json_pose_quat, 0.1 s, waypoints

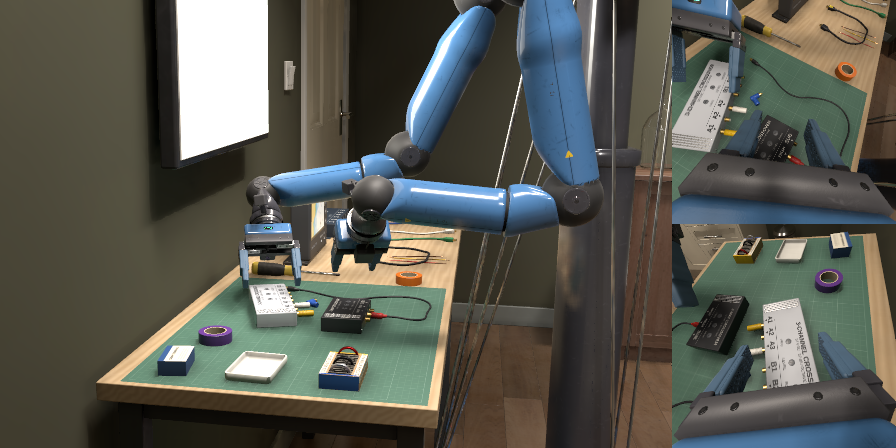R 498 -21 64, -15 76 -63, 98 19 0, 92. L 338 28 111, 14 -72 -67, -98 -19 0, 60. Base. Camera 348 1521 481, 2 -98 -19, -100 -2 1
{"right": {"position": [0.498, -0.021, 0.064], "rotation": [0.330, -0.577, -0.696, -0.272], "gripper": 0.092}, "left": {"position": [0.338, 0.028, 0.111], "rotation": [0.256, 0.707, -0.581, 0.312], "gripper": 0.060}, "base": [0.000, 0.000, 0.000]}

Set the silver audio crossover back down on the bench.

{"right": {"position": [0.489, -0.061, 0.116], "rotation": [0.331, -0.579, -0.691, -0.277]}, "left": {"position": [0.338, 0.027, 0.111], "rotation": [0.255, 0.707, -0.581, 0.312]}}
